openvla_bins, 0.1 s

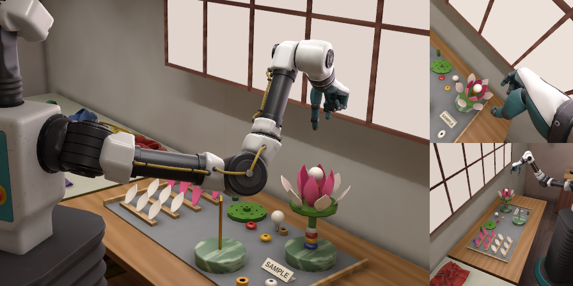R 271 -60 1555, -1 90 44, 56 -36 74, 39, tips 15 10 124, 15 84 125, 6 43 74, -10 40 66, -22 39 59. Base. Camera 915, 1 -94 -33

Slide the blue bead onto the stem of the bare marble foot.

128 128 128 128 128 128 103 128 128 128 128 128 128 128 128 128 128 128 128 128 128 128 145 143 137
